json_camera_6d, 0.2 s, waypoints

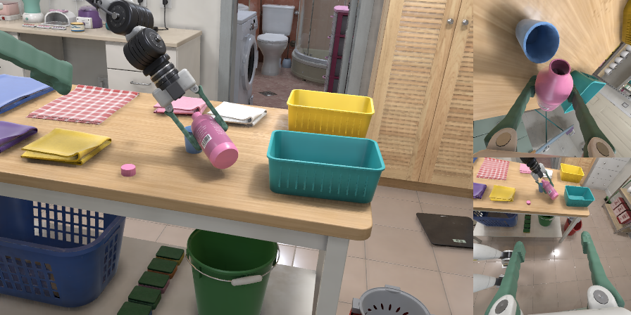R -240 -70 471, 30 31 90, 95 -16 -26, 124. L -65 -55 1101, 59 78 21, 80 -60 -2, 61. Camera 1302, 5 -91 -41
{"right": {"position": [-0.240, -0.070, 0.471], "rotation": [-0.065, -0.937, 0.343, 0.953, -0.160, -0.258], "gripper": 0.124}, "left": {"position": [-0.065, -0.055, 1.101], "rotation": [-0.113, -0.177, 0.978, 0.802, -0.597, -0.016], "gripper": 0.061}}

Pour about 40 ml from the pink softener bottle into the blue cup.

{"right": {"position": [-0.240, -0.070, 0.470], "rotation": [-0.065, -0.937, 0.343, 0.953, -0.161, -0.258], "gripper": 0.124}, "left": {"position": [-0.065, -0.055, 1.101], "rotation": [-0.100, -0.122, 0.987, 0.783, -0.622, 0.003], "gripper": 0.052}}
